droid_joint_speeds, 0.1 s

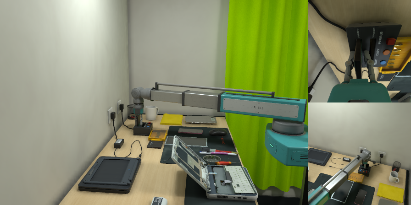R joints 21 185 189 0 -90 69, 846 -310 64, 0 0 -100, -100 0 0, 19. Torso joints 509. Camera 519 1437 602, 13 -97 -22, -99 -13 0

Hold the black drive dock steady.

[0.00, 0.000, 0.000, 0.00, 0.00, 0.00, 0.87, 0.000]
